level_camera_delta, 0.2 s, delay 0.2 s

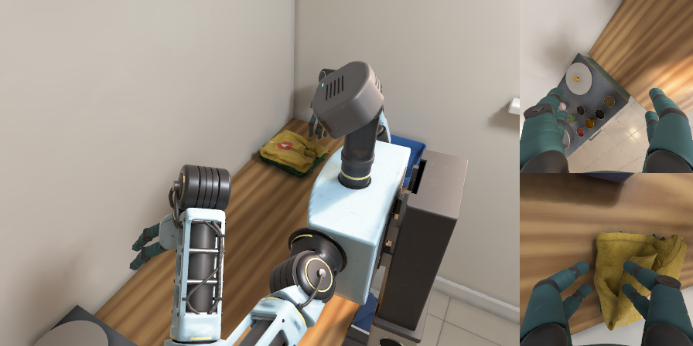R 198 907 1351, -19 93 -33, -47 -38 -80, 45, tips 18 -31 131, 19 30 131, -19 31 131, -19 -31 131. L -185 586 478, -39 91 16, 92 37 16, 112, tips 19 66 131, 19 -66 131, -19 -66 131, -19 67 131. Base. Camera 987, -3 63 77, 100 4 0

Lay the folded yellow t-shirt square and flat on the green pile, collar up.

R499502502499500501501t500501500i500500500m500501500r500500500 L500500500500500500500t500500500i500500500m500501500r500500500 B500500500
